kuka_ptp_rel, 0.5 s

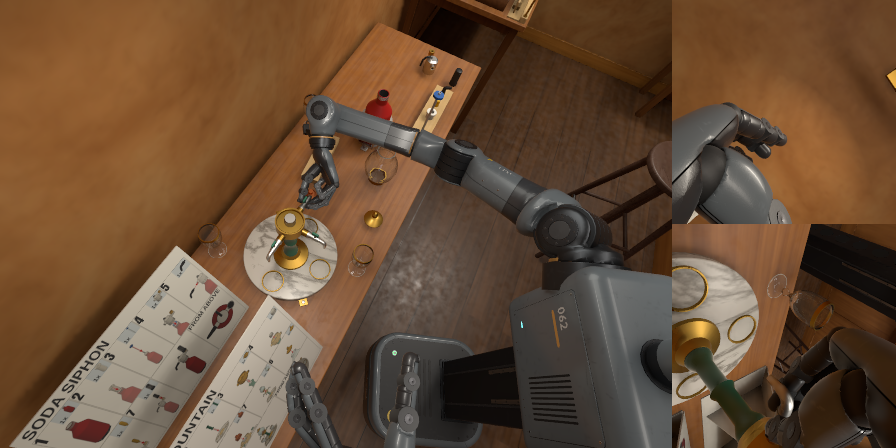R joints 33 56 -17 47 -71 106 -32, 577 -363 218, 50 78 -37, -82 30 -49, 5, tips 17 37 123, 24 57 124, 6 59 125, -14 42 56. L joints 31 49 7 130 -114 49 -77, 478 55 616, 20 -98 7, -98 -20 -2, 96, tips 17 13 122, 29 -106 123, 6 -107 125, -18 -107 121. Torso joints 727. Base. Camera 537 84 1012, -5 -44 -90, -99 -10 10

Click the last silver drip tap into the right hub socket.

R: PTP_REL {A1 0.45, A2 -0.22, A3 -0.20, A4 -0.30, A5 -0.13, A6 -0.04, A7 0.10}
R: GRIP(17.6)
R: SET_thumb({thumb_x -1.0, thumb_y -14.4, thumb_z 2.4})
R: SET_index({index_x 1.2, index_y 11.7, index_z 1.5})
R: SET_middle({middle_x 0.0, middle_y 12.1, middle_z 1.5})
R: SET_ring({ring_x 0.0, ring_y -1.0, ring_z 2.1})
L: PTP_REL {A1 -0.06, A2 -0.01, A3 0.00, A4 -0.11, A5 0.09, A6 -0.08, A7 -0.15}
SET_base({forward -0.1, left 0.0, turn_left -0.10})
